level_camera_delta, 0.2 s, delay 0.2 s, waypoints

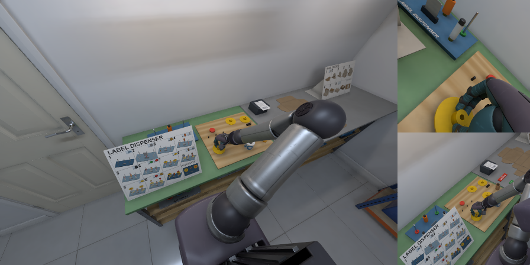R 134 722 514, 0 100 -1, -57 0 82, 18, tips 15 29 124, 24 63 125, 7 63 126, -10 40 61, -21 39 56. Base. Camera 763, 0 75 67, 100 0 0

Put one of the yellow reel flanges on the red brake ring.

R461439556500489500486t501512497i499494498m500493498r500501497l500500498 B501500500
